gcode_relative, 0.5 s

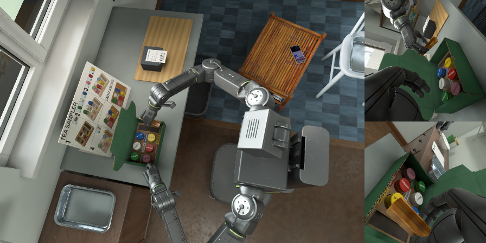R 568 -105 956, 33 -7 -94, 25 97 2, 22, tips 13 20 104, 20 54 105, 5 55 105, -9 36 47, -18 35 43. L 488 159 1005, 49 4 -87, -34 93 -15, 46, tips 13 -10 104, 20 -69 105, 5 -69 105, -9 -34 56, -18 -33 50. Base. Camera 222 199 2095, 15 -27 -95, -98 -19 -10

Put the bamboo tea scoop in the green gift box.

T1 G91 G1 X17.8 Y26.7 Z-27.4 A-6.8 B9.9 C9.3 S7.3
T2 G91 G1 X0.2 Y0.3 Z-0.1 A0.0 B0.0 C0.0 S46.4
